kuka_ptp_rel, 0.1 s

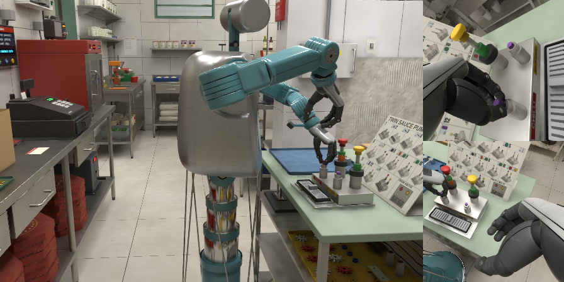R joints 96 107 -73 134 -63 77 -145, 258 -323 334, -35 43 -83, 94 13 -33, 40, tips 15 19 125, 21 74 125, 4 74 125. L joints 71 25 -94 118 32 -70 57, 391 -9 118, 7 5 -100, -74 67 -1, 5, tips 15 -36 125, 24 -58 126, 7 -54 126. Torso joints 402. Base. Camera -53 -1414 529, 1 97 -23, 100 -1 0

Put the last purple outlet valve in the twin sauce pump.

L: GRIP(8.9)
L: SET_thumb({thumb_x 0.0, thumb_y 1.1, thumb_z 0.2})
L: SET_index({index_x 0.1, index_y -1.2, index_z 0.1})
L: SET_middle({middle_x 0.0, middle_y -1.0, middle_z 0.1})
